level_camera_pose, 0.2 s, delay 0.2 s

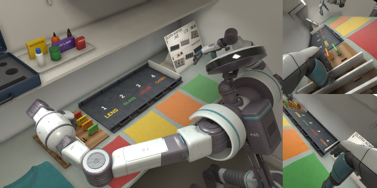R 458 956 1512, 1 100 0, -93 0 36, 119, tips 21 -14 152, 30 130 154, 6 130 155. L -372 1071 986, 0 100 1, -67 1 -75, 14, tips 22 -41 153, 30 -76 155, 6 -75 154. Base. Camera 1131, 1 63 78, 100 -2 0
R615739628501600500407500536119t500500500i500500500m500500500 L407768496500600501433501425014t500500500i500500500m500500500 B500500500

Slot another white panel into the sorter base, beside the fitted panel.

L407768496500600501433501425011t499498500i500503500m500503500
